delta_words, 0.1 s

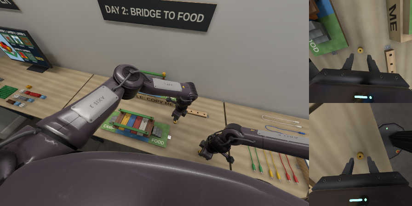R 293 696 107, 0 100 0, -62 0 -78, 41. L 155 654 319, 0 100 0, 62 0 79, 41. Base. Head 8 56. Camera 747, 0 83 56, 100 0 0

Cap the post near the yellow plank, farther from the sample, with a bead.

R right 0 L down 6 near 1 B500500500
